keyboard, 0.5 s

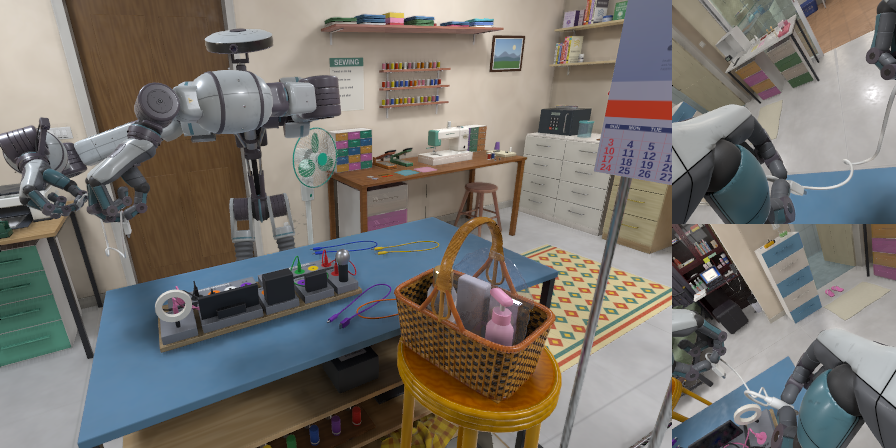R -626 256 857, 80 60 3, -13 22 -97, 0, tips 24 45 133, 27 69 135, 9 56 79. L -456 254 749, 6 100 -4, 59 0 81, 0, tips 24 -49 134, 27 -70 136, 9 -55 82. Base. Camera 576, -2 35 94, 100 4 0

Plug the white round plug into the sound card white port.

B -62 70 0.0
